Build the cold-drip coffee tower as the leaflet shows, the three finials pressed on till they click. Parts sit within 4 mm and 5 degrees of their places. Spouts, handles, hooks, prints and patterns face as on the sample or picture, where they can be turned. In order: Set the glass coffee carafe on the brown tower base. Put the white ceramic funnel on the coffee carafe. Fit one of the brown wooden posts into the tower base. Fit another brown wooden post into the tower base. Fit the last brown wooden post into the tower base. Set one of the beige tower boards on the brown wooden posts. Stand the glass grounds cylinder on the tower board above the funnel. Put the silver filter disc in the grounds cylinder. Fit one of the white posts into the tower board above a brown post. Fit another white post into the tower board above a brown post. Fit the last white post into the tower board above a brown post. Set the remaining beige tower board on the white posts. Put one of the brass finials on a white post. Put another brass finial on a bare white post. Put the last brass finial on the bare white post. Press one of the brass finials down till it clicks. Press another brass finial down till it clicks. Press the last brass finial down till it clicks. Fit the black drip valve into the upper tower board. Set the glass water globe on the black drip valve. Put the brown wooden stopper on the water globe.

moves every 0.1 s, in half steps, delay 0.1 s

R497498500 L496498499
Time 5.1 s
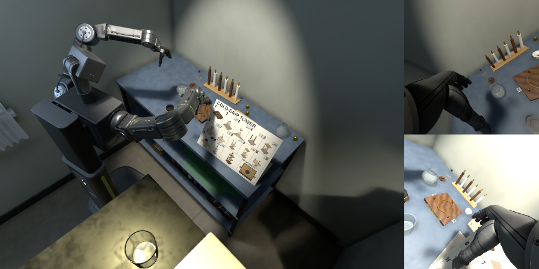C550 R504726491500600500552500585081t513490603i518589604m503590605r489590602l476588586e474660401 L450700560500600500448500415081t513510603i518411604m503410605r489410602l476412586e361653538

E489499
E464498
E432495
E409494
R497498498 E405493
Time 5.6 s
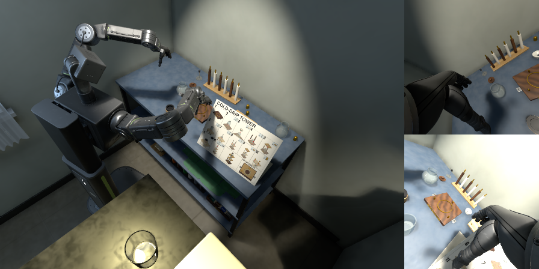C550 R504725491500600500552500585081t513490603i518589604m503590605r489590602l476588586e474660401 L450700560500600500448500415081t513510603i518411604m503410605r489410602l476412586e361653538

E424495
hold
hold
hold
hold
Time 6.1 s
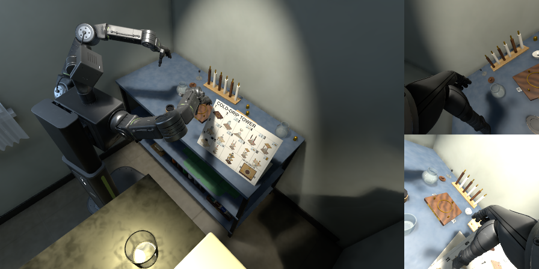C550 R504725491500600500552500585081t513490603i518589604m503590605r489590602l476588586e474660401 L450700560500600500448500415081t513510603i518411604m503410605r489410602l476412586e361653538

hold
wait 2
R505482497499502497500
R515466492499506496500
R538446485499512491500
R560438475497514489500
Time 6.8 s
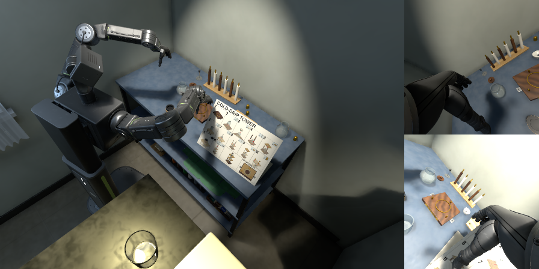C550 R506722490501600499554500584081t513490603i518589604m503590605r489590602l476588586e473660401 L450700560500600500448500415081t513510603i518411604m503410605r489410602l476412586e361653538

R579432468496518486500
R591434464495518484500e491488503 L498500499
R598436462495520484500
R602438461495520482500
R603440459495520482500
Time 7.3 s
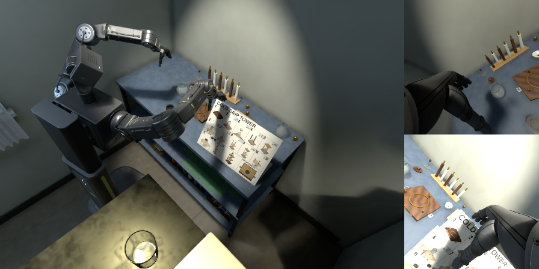C550 R526708483511599496565496576081t513490603i518589604m503590605r489590602l476588586e471658400 L450700560500600500448500415081t513510603i518411604m503410605r489410602l476412586e361653538

R606444458495520482500
R606446458495522482500e512492527
R607450458495522484500e515492534
R609452459495522482500e519494540
R610456457495520482500e525502541
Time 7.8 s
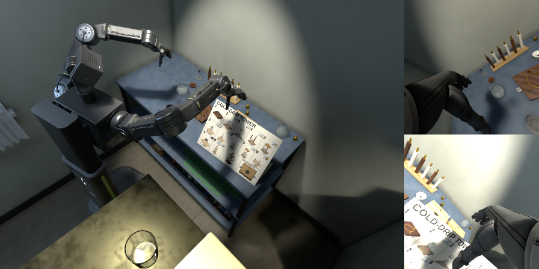C550 R549697474521597490575491566081t513490603i518589604m503590605r489590602l476588586e474657405 L450700560500600500448500415081t513510603i518411604m503410605r489410602l476412586e361653538

R612462456495520482500
R612470456495520482500
R607484458495520482500
R598498462495518484500
R572514472496514486500
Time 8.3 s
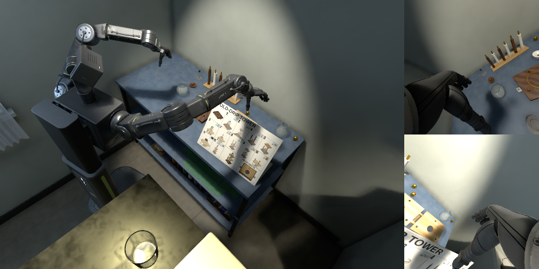C550 R570692466529594484581484556081t513490603i518589604m503590605r489590602l476588586e479659412 L450700560500600500448500415081t513510603i518411604m503410605r489410602l476412586e361653538

R543524482497510491500
R519524491498506493500
R508516496497504495500
hold
R499502497
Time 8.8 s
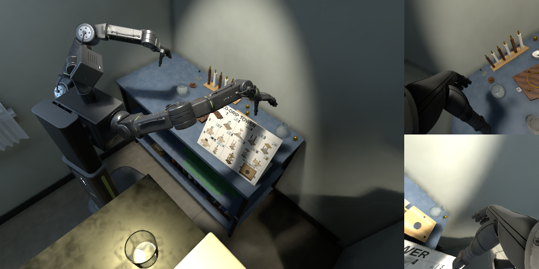C550 R578696463533592480583481552081t513490603i518589604m503590605r489590602l476588586e483662417 L450700560500600500448500415081t513510603i518411604m503410605r489410602l476412586e361653539

hold
hold
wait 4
R494496500
R492496500
hold
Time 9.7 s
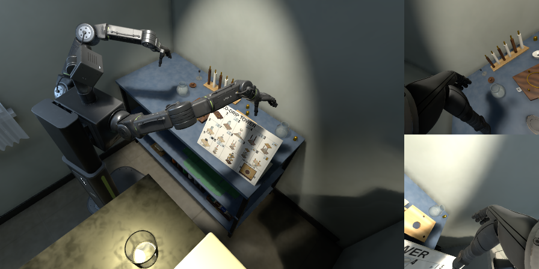C550 R579696463533592480584481552081t513490603i518589604m503590605r489590602l476588586e483662417 L450700560500600500448500415081t513510603i518411604m503410605r489410602l476412586e361653538

R494496498
hold
hold
R496494499e500494506 L496496499
R496484499e500482506 L496484499e504488501
R496466499e500466506 L496466499e504470501
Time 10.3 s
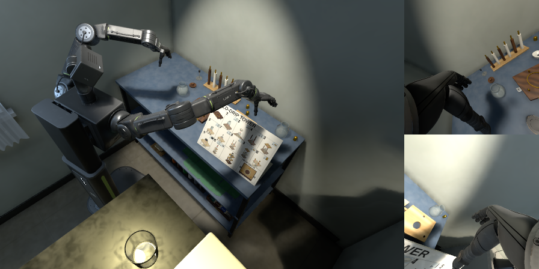C550 R578696463533592480584481552081t513490603i518589604m503590605r489590602l476588586e482662416 L450700560500600500448500415081t513510603i518411604m503410605r489410602l476412586e361653538

R496448499e501454504 L496448499e504456499
R496434499e503448505 L496436499e504448499
R496432499e503446505 L496434499e505446497
R496436499e503446505 L496438499e504446499
R496448499e503448503 L498448499e504448499
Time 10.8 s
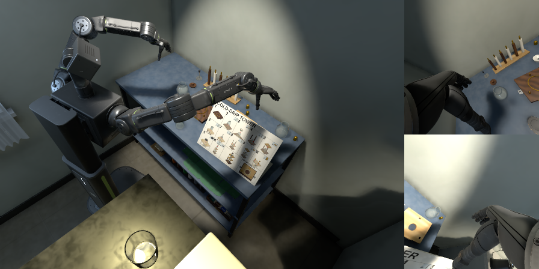C550 R578684463534592480584481552081t513490603i518589604m503590605r489590602l476588586e482650417 L450688560500600500448500415081t513510603i518411604m503410605r489410602l476412586e361642538

R496464499e504456501 L498464499e504456501
hold
hold
hold
hold
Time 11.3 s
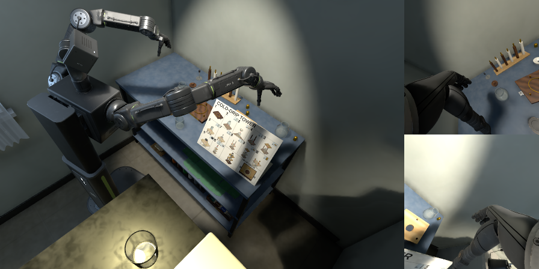C550 R578679463533592480584481552081t513490603i518589604m503590605r489590602l476588586e482644417 L451684560500600500448500415081t513510603i518411604m503410605r489410602l476412586e361636538

hold
R496496499
R505506485501502498500
R528530452499508497500
R559570399495518496500 L496498499
R583622337488526498500e542588467
R591678277479534500500e548626454
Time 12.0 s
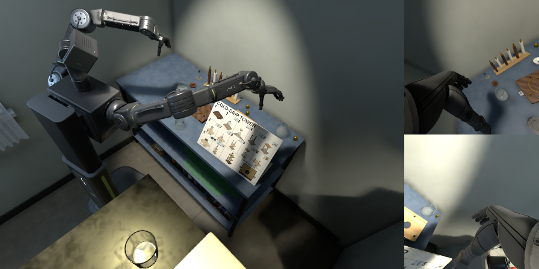C550 R584686453533591476586481547081t513490603i518589604m503590605r489590602l476588586e486651414 L450683560500600500448500415081t513510603i518411604m503410605r489410602l476412586e361636538

R576732226470538503500e544654447
R540774194458538506500e532674445
R487798181448534513500
R433800192441528521500
R390780222439520527500
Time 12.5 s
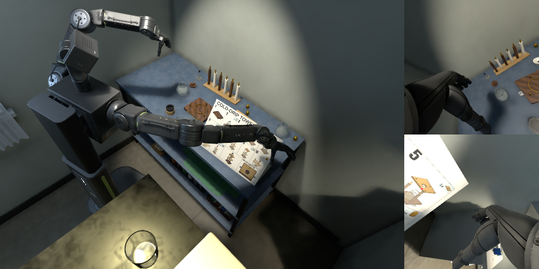C550 R596730402522585452595492529081t513490603i518589604m503590605r489590602l476588586e492678404 L451683560500600500448500415081t513510603i518411604m503410605r489410602l476412586e361636538

R366742265444512531500
R366692318453506529500
R389634373466502523500
R427578427476500516500
hold
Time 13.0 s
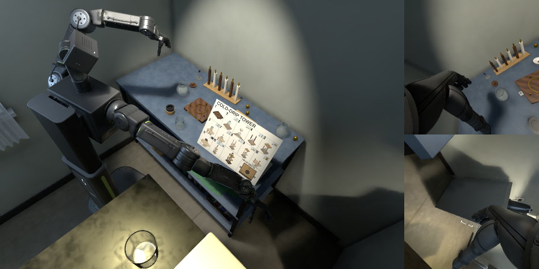C550 R572780353502564423596520518081t513490603i518589604m503590605r489590602l476588586e486710397 L450683560500600500448500415081t513510603i518411604m503410605r489410602l476412586e361636539

hold
R492500498
hold
hold
R494498500
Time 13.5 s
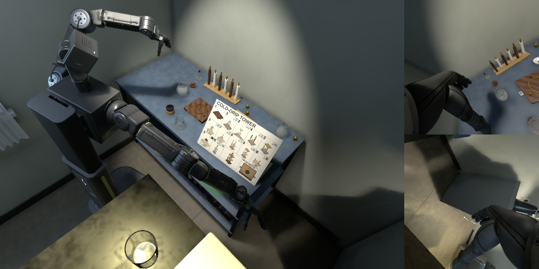C550 R569782350500561420596523518081t513490603i518589604m503590605r489590602l476588586e485711397 L450683560500600500448500415081t513510603i518411604m503410605r489410602l476412586e361636539

R484514503501500503500
R457562512503496511500
R411634524507492525500
R349714547513486540500
R279776575519482552500
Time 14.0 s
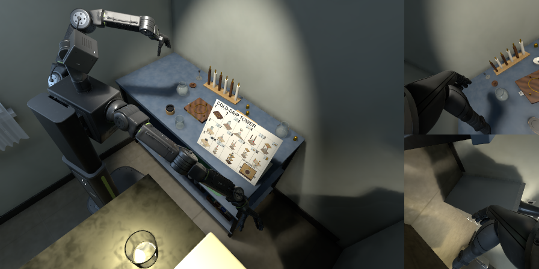C550 R561796352497562422593531521081t513490603i518589604m503590605r489590602l476588586e482718397 L450683560500600500448500415081t513510603i518411604m503410605r489410602l476412586e361636538

R210810610526478563500
R148812645533476569500
R107782678541474569500e362636518
R094730699546476567500e354620525
R111668703546480561500
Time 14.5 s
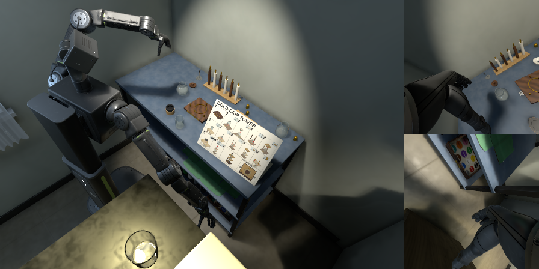C550 R505853375481571432570559541081t513490603i518589604m503590605r489590602l476588586e464741398 L450683560500600500448500415081t513510603i518411604m503410605r489410602l476412586e361636538

R160608689543486549500
R233562655536490539500
R324528606526494525500
R407510557
R464502520506500506500
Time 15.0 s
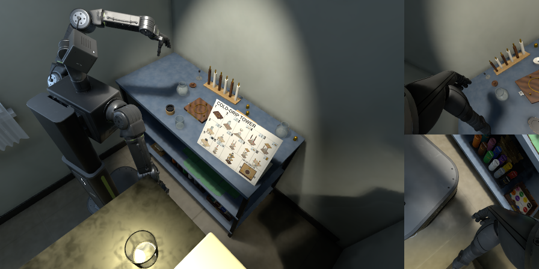C550 R437878413462578450542563566081t513490603i518589604m503590605r489590602l476588586e438757404 L450683560500600500448500415081t513510603i518411604m503410605r489410602l476412586e362636538

hold
hold
R501498498
hold
hold
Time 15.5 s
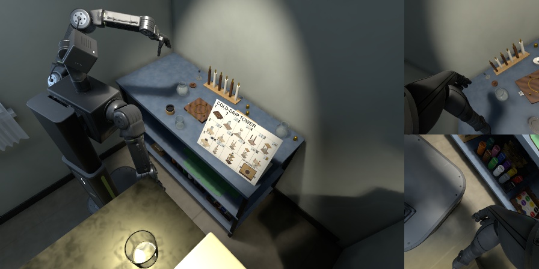C550 R434878414461578451541562567081t513490603i518589604m503590605r489590602l476588586e438757404 L450683560500600500448500415081t513510603i518411604m503410605r489410602l476412586e362636538

hold
R503500499
hold
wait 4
Li501500500r500507501l500501501
Lm501500500r500532497l501517506
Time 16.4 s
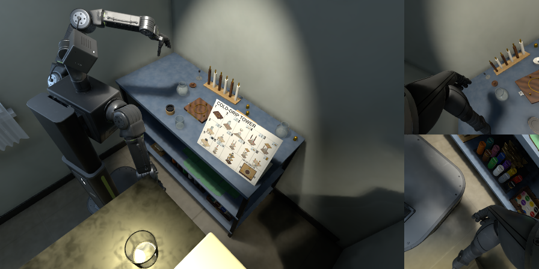C550 R435878414461578451541562567081t513490603i518589604m503590605r489590602l476588586e439757404 L450683560500600500448500415081t513510603i518411604m503410605r489410602l476412586e362636538

Li502500500m502500500r501553476l505544499
Lr502547460l506553476
Lr501524458l504536460
hold
Ll500499485
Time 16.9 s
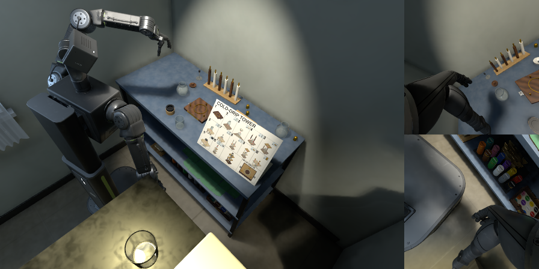C550 R435878414461578451541562567081t513490603i518589604m503590605r489590602l476588586e439757404 L450683560500600500448500415081t513511603i520411604m505410605r491466559l482468555e362636538

Ll500500496
R497490497 L493490502500502500500r501500499l501500498
R495476494 L486474506500506500500
R488462484 L469456513500512500500r500500499
R478452464 L447442523500518500500l500500499
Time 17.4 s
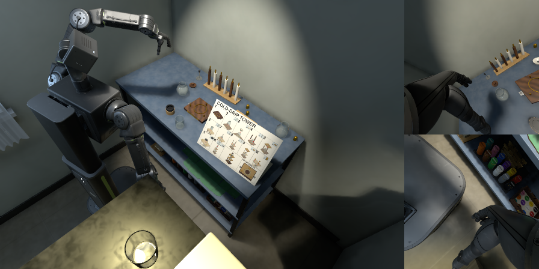C550 R434875413460578451541562567081t513490603i518589604m503590605r489590602l476588586e438755400 L449680561500600500446500416081t513511603i520411604m505410605r492466556l482467551e359635539

R467456446 L426434535501522498500
R456470432 L411432543501524498500e407496528
R458490432 L403434549500526500500e403500528
R466508447 L398438550500528500500e404508526
R479514466 L396442551500528500500e406514527
